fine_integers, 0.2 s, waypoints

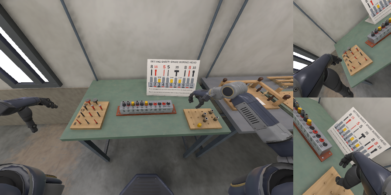R 521 -307 136, 0 1 -100, 93 37 0, 36, tips 15 21 124, 23 72 125, 6 72 125, -10 40 66, -21 39 60. L 349 438 255, 0 0 -100, -100 0 0, 96, tips 15 12 123, 21 -106 124, 4 -106 125, -13 -107 122, -28 -104 102. Base. Head 0 46. Camera 113 0 615, 70 0 -72, 0 -100 0
52083,-30725,13631,-17537,-25999,-138,3594,1516,2115,12429,2345,7187,12509,640,7231,12478,-983,4011,6570,-2132,3881,5985,34881,43778,25450,22204,-22201,-19,9600,1501,1198,12309,2110,-10565,12424,398,-10619,12530,-1255,-10691,12154,-2814,-10437,10222,0,0,0,-33,7984

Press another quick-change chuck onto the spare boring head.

51163,-35915,13376,-16613,-26586,-126,3625,1523,2124,12430,2343,7193,12507,638,7238,12474,-989,4014,6568,-2114,3859,6007,34891,43779,25467,22202,-22202,-31,9600,1500,1195,12309,2112,-10563,12425,398,-10616,12531,-1257,-10692,12153,-2815,-10435,10223,5,-1,-2,-41,7994
